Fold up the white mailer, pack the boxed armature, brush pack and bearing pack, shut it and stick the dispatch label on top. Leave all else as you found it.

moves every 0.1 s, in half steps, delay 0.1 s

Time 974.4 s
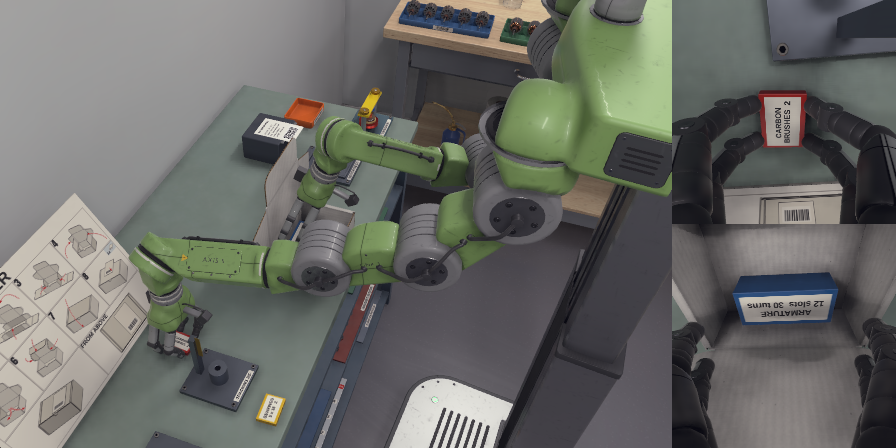C544 R487736495469595511468500405126t519425646i518575647m482575647r482425646e582693493 L427761431500600500457500410034t519523646i518473646m482475646r482525646e502683417

L504456500
L504452502
L504454502
L504462502
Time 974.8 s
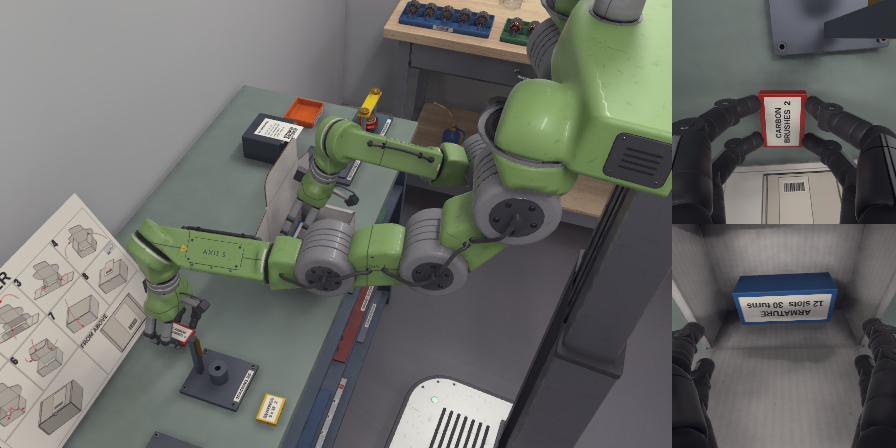C544 R488736495469595511468500405126t519425646i518575647m482575647r482425646e583693493 L427751431499600500457500409034t519523646i518473646m482475646r482525646e503681416

L502470501
L503482499
hold
hold
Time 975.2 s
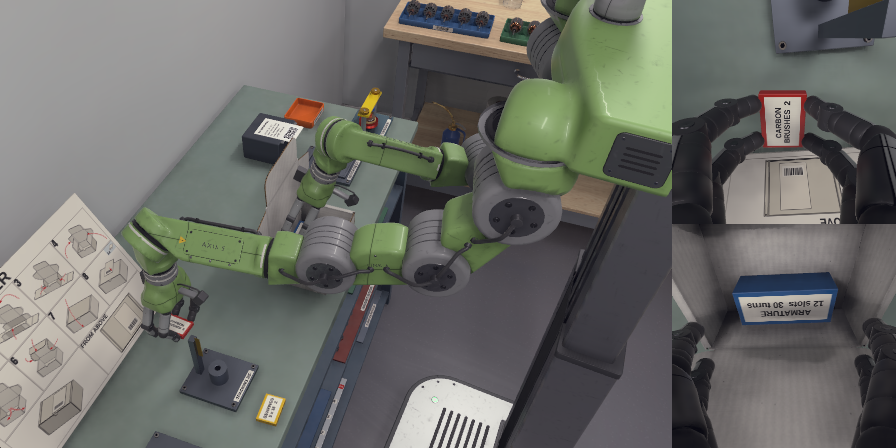C544 R488736495469595511468500405126t519425646i518575647m482575647r482425646e582693493 L427748431500600500457500409034t519523646i518473646m482475646r482525646e504680416

hold
L504498502
hold
L505498504
hold
L504496502
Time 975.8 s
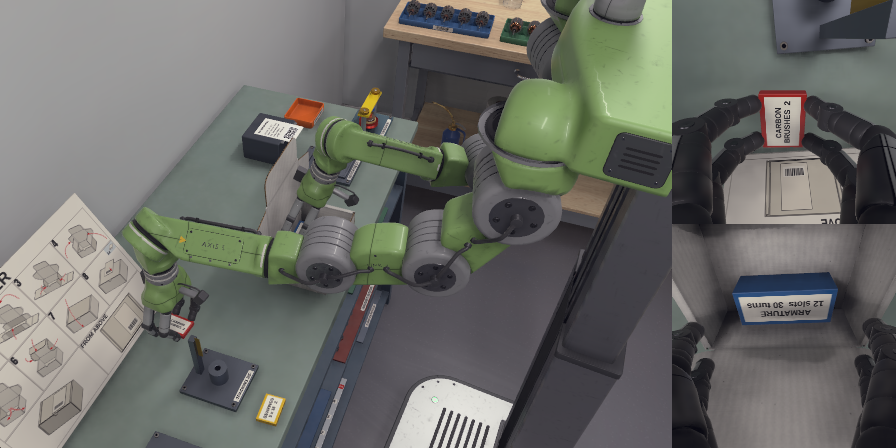C544 R488736495469595511468500405126t519425646i518575647m482575647r482425646e582693493 L427748431500600500458500409034t519523646i518473646m482475646r482525646e504680417

hold
hold
R528498507494510495500t500504501i500496500m500497500r500503500 L524480514500498500500
R553496514487522490500t500510501i500491500m500491500r500509500 L546462529
